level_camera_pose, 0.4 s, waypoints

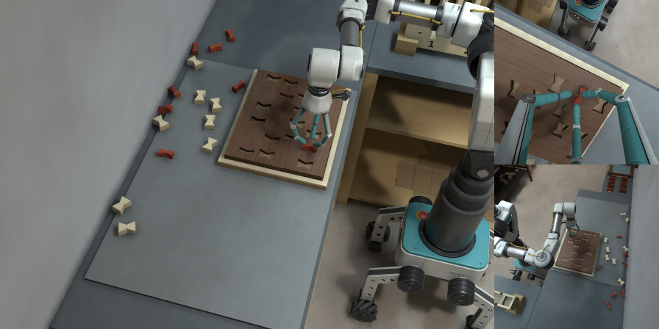R 217 1379 1217, -1 100 0, -34 0 -94, 26, tips 0 -19 200, 17 9 199, -17 10 200. Base. Camera 2259, 2 78 63, 100 -2 0
R554845554499600500466500406026t500500500i500500500m500500500 B500500500

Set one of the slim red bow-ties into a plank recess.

R555852555499600500473500404026i501500501
